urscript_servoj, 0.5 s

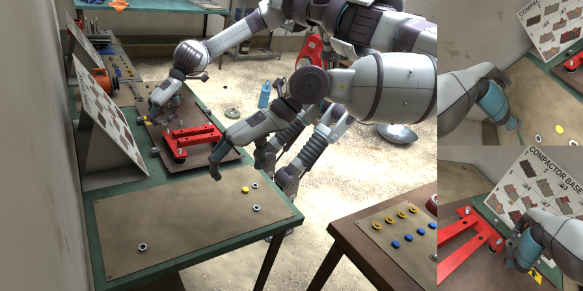R joints 70 29 -56 110 28 -82 44, 711 0 69, 0 -1 -100, 96 28 0, 11, tips 24 35 134, 26 78 135, 8 55 86. L joints 118 83 -101 119 62 -52 41, 650 419 175, 0 0 -100, -100 9 0, 97, tips 22 0 153, 33 -117 155, 9 -116 155. Torso joints 451. Base. Camera 979 856 608, -42 -70 -57, -89 44 12
servoj([1.2300, 0.5068, -0.9778, 1.9158, 0.4920, -1.4318, 0.7714]) # right
rq_move(230) # right
set_thumb([0.024, 0.035, 0.134]) # right
set_index([0.026, 0.078, 0.135]) # right
set_middle([0.008, 0.055, 0.086]) # right
servoj([2.0521, 1.4417, -1.7643, 2.0754, 1.0806, -0.8992, 0.7242]) # left
rq_move(48) # left
set_thumb([0.022, 0.000, 0.153]) # left
set_index([0.033, -0.117, 0.155]) # left
set_middle([0.009, -0.116, 0.155]) # left
set_torso([0.451])
set_base([0.000, 0.000, 0.0000])

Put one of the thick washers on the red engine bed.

servoj([1.2260, 0.4991, -0.9798, 1.9126, 0.4839, -1.4322, 0.7784]) # right
rq_move(236) # right
set_thumb([0.024, 0.036, 0.133]) # right
set_index([0.026, 0.076, 0.134]) # right
servoj([2.0520, 1.4421, -1.7642, 2.0756, 1.0809, -0.8983, 0.7241]) # left
set_thumb([0.022, 0.001, 0.153]) # left
set_index([0.033, -0.116, 0.155]) # left
